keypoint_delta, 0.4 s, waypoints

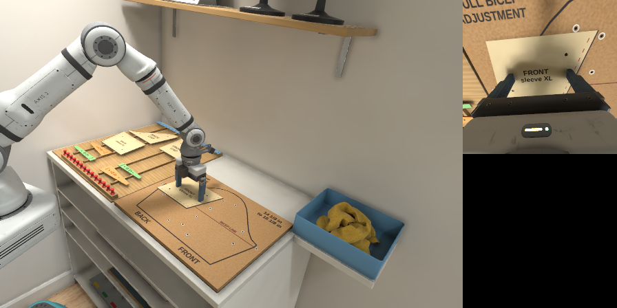R -86 634 922, 0 100 0, 75 0 -66, 110. Base. Camera 665, 5 45 89, 99 -10 0

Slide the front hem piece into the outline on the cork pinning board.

R512503468497501501504500495 B500500500
